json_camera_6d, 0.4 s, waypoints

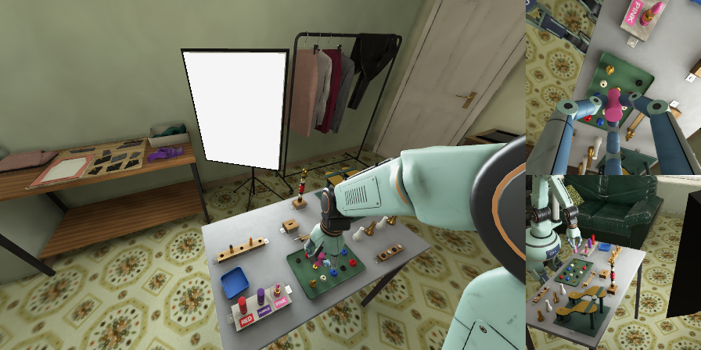R 188 268 571, 1 81 59, -33 -56 76, 18, tips 0 -17 146, 15 8 146, -14 8 146. Base. Camera 709, 0 -81 -59
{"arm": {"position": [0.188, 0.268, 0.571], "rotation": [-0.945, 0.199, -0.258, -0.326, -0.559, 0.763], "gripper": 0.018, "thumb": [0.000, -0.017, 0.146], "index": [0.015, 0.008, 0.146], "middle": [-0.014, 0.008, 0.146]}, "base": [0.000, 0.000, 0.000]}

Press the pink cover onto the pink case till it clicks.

{"arm": {"position": [0.047, 0.308, 0.528], "rotation": [-0.946, 0.196, -0.260, -0.325, -0.559, 0.762], "gripper": 0.004, "thumb": [0.000, -0.011, 0.143], "index": [0.006, 0.003, 0.141], "middle": [-0.004, 0.003, 0.141]}, "base": [0.000, 0.000, 0.000]}
